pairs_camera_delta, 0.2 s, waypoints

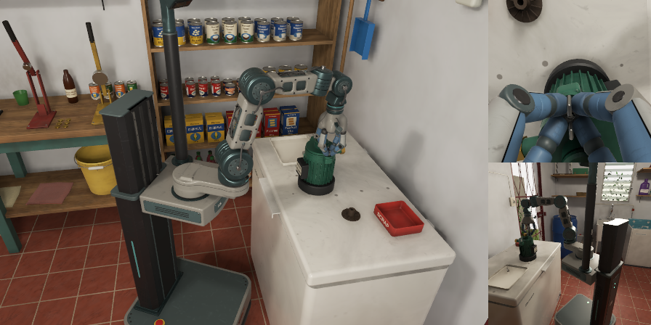R 315 -46 1387, 0 84 55, -69 -39 61, 12, tips 0 -14 157, 15 0 157, 0 18 156, -16 0 157. Base. Camera 927, 1 -84 -54

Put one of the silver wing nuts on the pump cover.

position x=+0 y=-1 z=+0 rotation rx=+0.0 ry=+0.0 rz=-0.1 grip=-12 thumb thumb_x=+0 thumb_y=+8 thumb_z=-4 index index_x=-13 index_y=+2 index_z=-7 middle middle_x=+0 middle_y=-16 middle_z=-8 ring ring_x=+13 ring_y=+2 ring_z=-7 | base forward=+0 left=+0 turn_left=+0.0
